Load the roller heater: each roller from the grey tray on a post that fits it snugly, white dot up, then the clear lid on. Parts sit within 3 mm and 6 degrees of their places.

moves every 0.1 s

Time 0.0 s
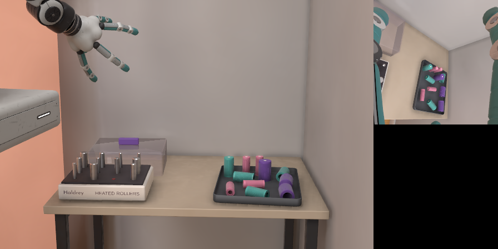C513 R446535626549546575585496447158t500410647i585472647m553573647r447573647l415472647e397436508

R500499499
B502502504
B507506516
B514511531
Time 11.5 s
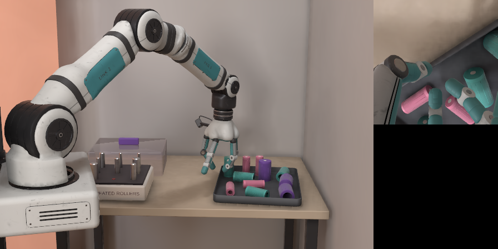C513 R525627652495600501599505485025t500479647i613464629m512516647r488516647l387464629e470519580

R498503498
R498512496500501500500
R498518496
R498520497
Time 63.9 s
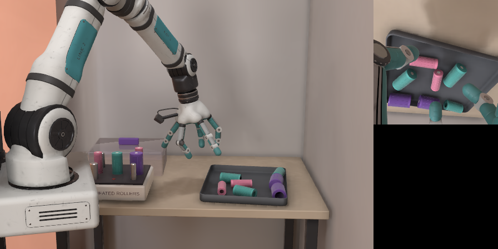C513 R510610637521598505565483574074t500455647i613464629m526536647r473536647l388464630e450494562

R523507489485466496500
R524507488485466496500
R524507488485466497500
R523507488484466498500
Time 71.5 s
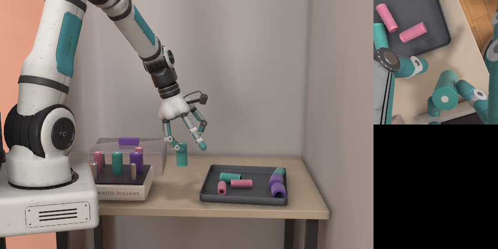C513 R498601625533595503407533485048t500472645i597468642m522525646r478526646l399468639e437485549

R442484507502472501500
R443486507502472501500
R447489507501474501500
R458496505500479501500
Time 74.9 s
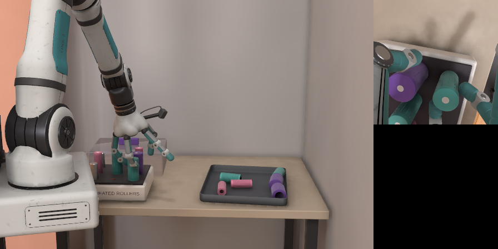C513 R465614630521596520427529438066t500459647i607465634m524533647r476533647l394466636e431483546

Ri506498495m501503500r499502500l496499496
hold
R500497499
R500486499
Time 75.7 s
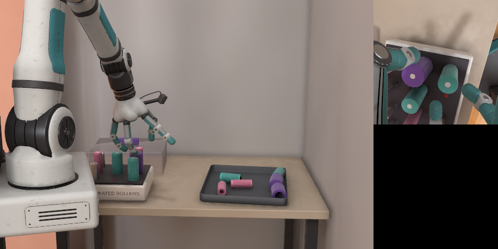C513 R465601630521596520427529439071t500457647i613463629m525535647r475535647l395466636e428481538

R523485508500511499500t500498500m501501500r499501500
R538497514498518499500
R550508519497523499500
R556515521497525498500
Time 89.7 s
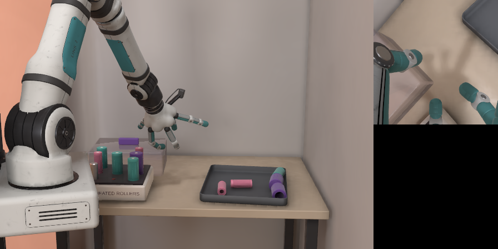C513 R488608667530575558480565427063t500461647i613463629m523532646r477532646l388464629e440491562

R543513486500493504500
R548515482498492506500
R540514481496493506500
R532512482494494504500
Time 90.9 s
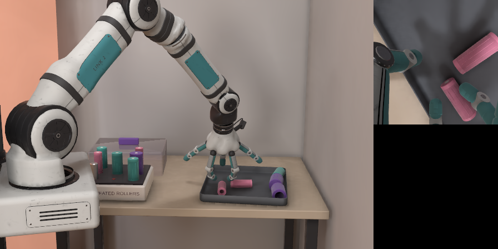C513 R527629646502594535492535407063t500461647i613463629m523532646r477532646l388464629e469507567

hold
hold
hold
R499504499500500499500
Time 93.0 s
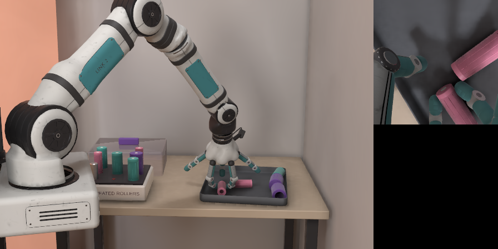C513 R527636646503594535492535407048t500470646i608465633m520527646r481526646l391464632e471510569

Ri498501502l502501501
Rt500498501i505498496m499498500l494498495
R499497498l494498495
R500493498499500499500m498498500r501499500
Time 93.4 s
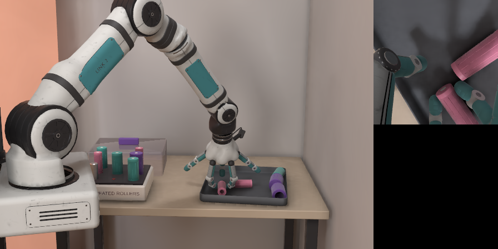C513 R527636646503594535492535407048t500469647i611464631m520526647r481526646l388464630e470510569

R500489498
R499485499i501500499
R499484499r502499500
R500484499
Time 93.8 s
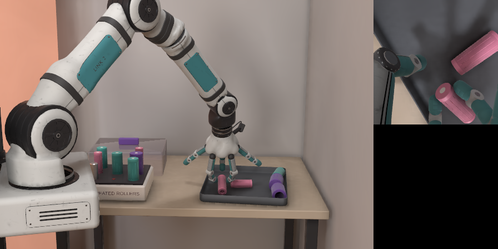C513 R527630645504594534492534406047t500469647i612464630m519525647r481525647l387464629e468507568

R499487498504500500500
R499491497511500500500m498500500r502500500
R499495495515500499500
R499495495516500499500
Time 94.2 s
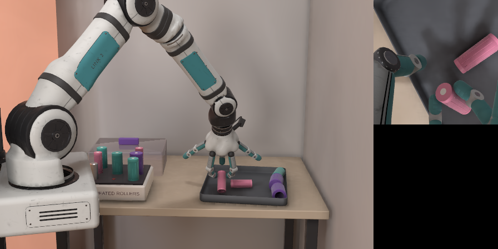C513 R527627645504590543492543410047t500469647i611464631m519525647r481525647l387464629e468504563

R499496495516500499500
R499496495516500499500
R499496495516500499500r502500499
R500496495517500498500
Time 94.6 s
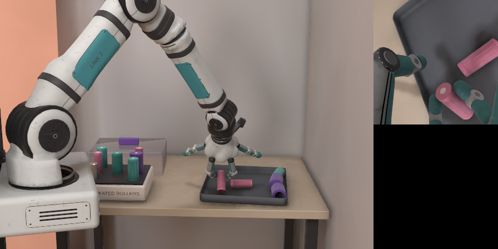C513 R526625644506575565493566425047t500469647i611464631m519525647r481525647l387464629e469502559

R500496494518499498500
R500497493511500499500
R499498493496500500500
R498499493484500501500m498500499
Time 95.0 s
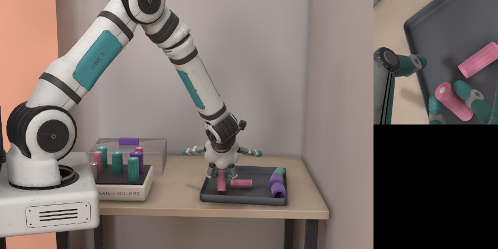C513 R526624641506567574494574433047t500469647i611464631m519525647r481525646l387464629e471502557

R499500494482500501500
R500500494483500501500
R500501494483500501500m498501500r502501500
R499501494484500501500
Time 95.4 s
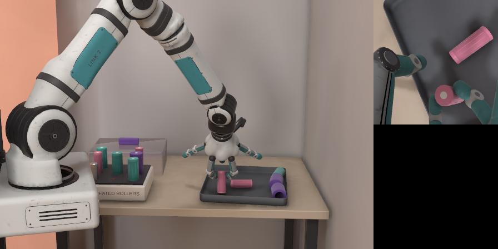C513 R526625639505584554493554416046t500469647i611464631m519525646r481525646l387464629e467500558

R499501494486500501500
R500500495491501500500m497501500
hold
Rr503501500
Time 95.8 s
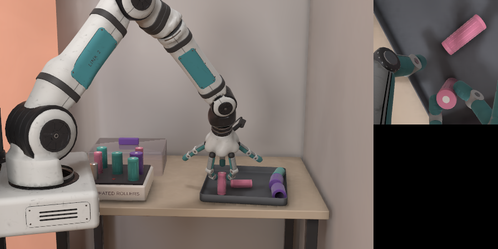C513 R526626637504591542492542410047t500469647i611464631m518526647r481526647l387464629e466501560

hold
Rt500503500m499500500r501500500
R499498499t500505500
Rt500505500m500499500
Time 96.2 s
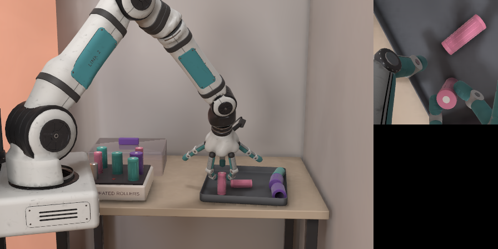C513 R526625637504591542492542410046t500471647i611464631m519526647r481526647l387464629e466500560

R499498499t500501499m498498499r502498499
R497495498t500503498i499500501m496495498r504496498l504501504
R490487495500499500500t500503498i496501504r504495498l506502505
R480479492500498500500i494502505m496496498l506502505
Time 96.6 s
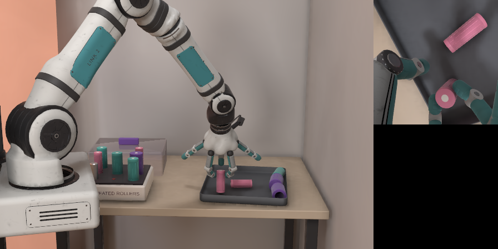C513 R524623636504591542493542409040t500475645i610464632m518523646r481524646l390464632e464499559

R464476486500498501500i494502505l506502505
R450478481499497502500t500501500i495502504l506502505
R444480479499496502500i494502504l506502505
R443482478499495501500l506502504
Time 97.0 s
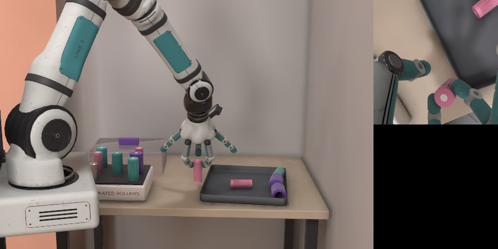C513 R508615630502591541495541409038t500476645i604466637m518522646r481522646l396466637e451488549

R442483478499495501500i496501503
R442483478499494501500i495502503
R442483479500493501500l503501502
R441483481500492501500i498501501l504501502
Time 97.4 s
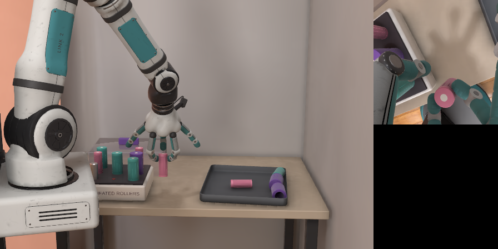C513 R480606621497591541504541409038t500477645i597469641m518522646r481522646l402468640e434481535

R440483485501490500500i498501501
R439483490502489499500i497501501
R439484498503487499500l502501501
R440484507504485500500
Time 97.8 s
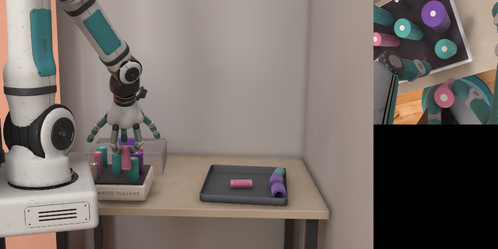C513 R453599617493590542519543412038t500477645i593470643m518522646r481522646l405469642e422480519

R442486516503484500500
R443488522502483501500
R445490527501484501500
R448493527501486501500
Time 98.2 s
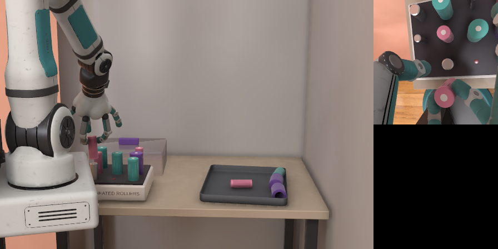C513 R428595626483589542539545420038t500477645i593470643m518522646r481522646l406470643e423480518

R457498522500488502500
R470502515499492502500
R485502508500496501500
R495500502
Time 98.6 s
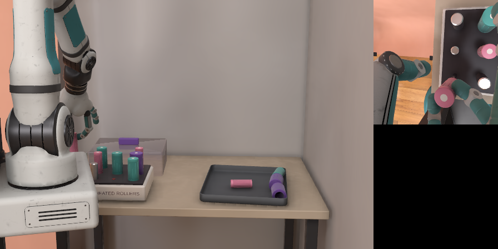C513 R414595633477589539549545425038t500477645i593470643m518522646r481522646l406470643e424480526

hold
hold
hold
hold
R501500499
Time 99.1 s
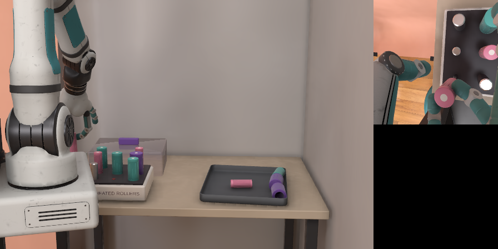C513 R414595633477589539549546425038t500477645i593470643m518522646r481522646l406470643e424480526

R502500499
hold
hold
hold
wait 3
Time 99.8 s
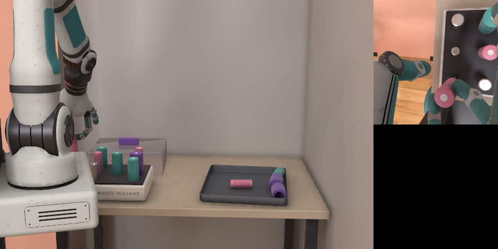C513 R414595633477589539548546425038t500477645i593470643m518522646r481522646l406470643e424480526

R501507499502500503500
R502515498503500505500
R503518498503500504500
R502516499
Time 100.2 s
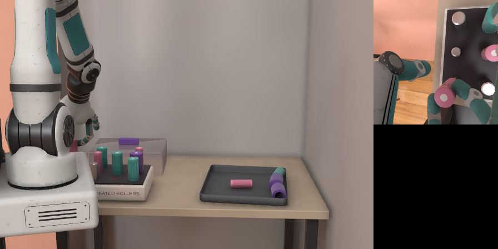C513 R415600633472586542546550427038t500477645i593470643m518522646r481522646l406470643e424480530

R500517499
R500518499
R500518499
R500516498
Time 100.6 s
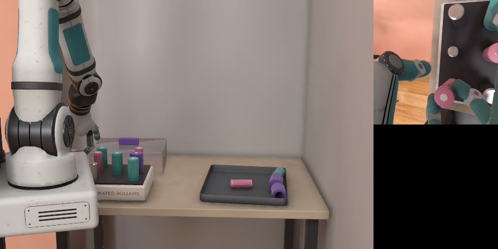C513 R415608633472586542546551427038t500477645i593470643m518522646r481522646l406470643e425481536

R500513498
R500508499
R501504499
hold
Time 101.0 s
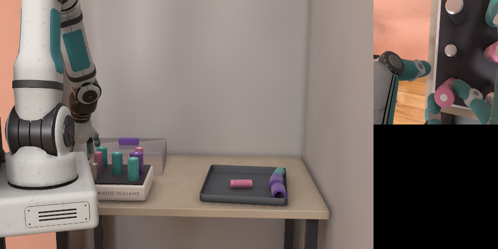C513 R415613633472586542546551427037t500477645i593470643m518522646r481522646l406470643e425482540

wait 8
R500499499
Rt500499500i503499499m497500500r503500500l498499499
Rt500493501i510496494m500504500r500504500l490497494
Rt500488502i514495491m503507501r498507501l487496492
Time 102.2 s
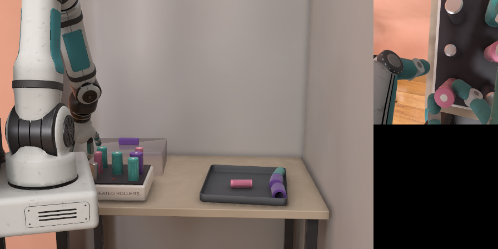C513 R415613633472586543546551427042t500473645i599468640m519523646r481523646l401468640e425481540

Rt500488502i512496491m503508501r497508501l487496491
Rt500492501i511497491m503508501r497507501l489496491
Ri507498494m502504500r498504500
Rm501501500r499501500
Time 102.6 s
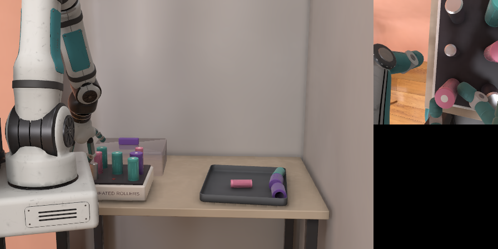C513 R415613633472586543546551427059t500463647i611464630m522531647r478531647l388464630e425481540

hold
R500491499
R500479499
R501470499501500500500
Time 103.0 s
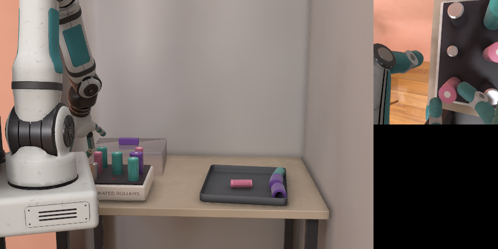C513 R415607633472586543546551427059t500463647i612464629m522530647r478530647l388463630e425481536

R503467499502501500500
R517472501505509501500t500498500m501502500r499502500
R537479502508521502500
R552489503508529502500r499501500
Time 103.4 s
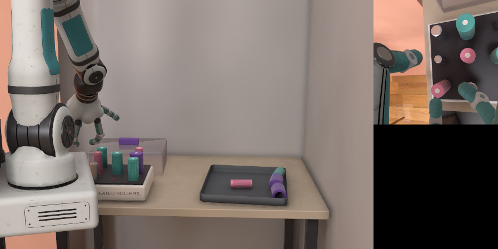C513 R423597634478582553534557425061t500461647i612464629m523531647r477531647l388463630e424480524

R559498504507532502500
R561505506505532501500
R562509506503532501500
R558510505502530500500
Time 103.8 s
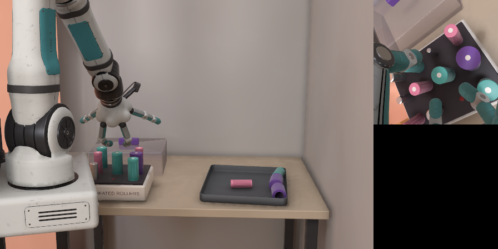C513 R453598637508577563490564423063t500461647i612464629m523532647r477532647l388463630e424480526

R552510504500526500500
R548510505500524499500
R548511505499524499500
R549512505498525500500
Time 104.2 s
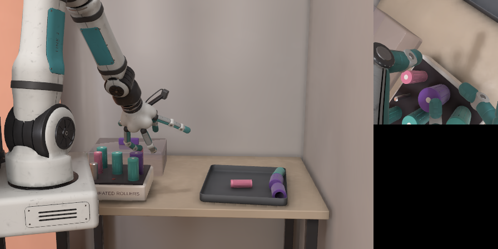C513 R475603639530577556463563432063t500461647i612464629m523532647r477532647l388463630e429481536

R553513506497526500500
R557515506496527500500
R560516507496529501500
R560517507497530501500
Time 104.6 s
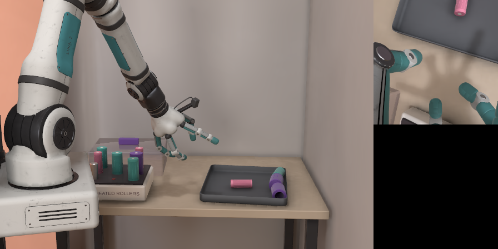C513 R501610641547581535437559450063t500461647i612464629m523532647r477532647l388463630e438486552

R559518507498529502500
R560519507498529503500
R559521507498528504500
R557523507499527505500
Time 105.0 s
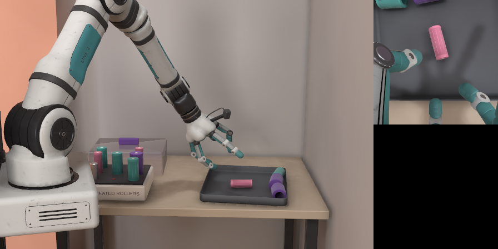C513 R527619644552585511418553480063t500461647i612464629m523532647r477532647l388463630e451498568

R549522505501523505500
R537520503501517504500
R521513502500510503500
R507506501500504501500
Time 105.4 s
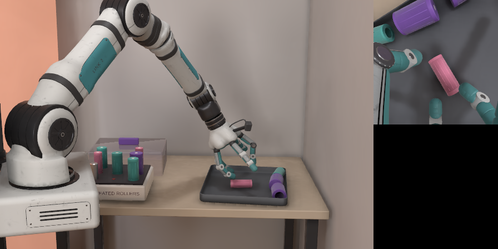C513 R541626645548588500412548499063t500461647i612464629m523532647r477532647l388463630e462511577

hold
hold
hold
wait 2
R499498498
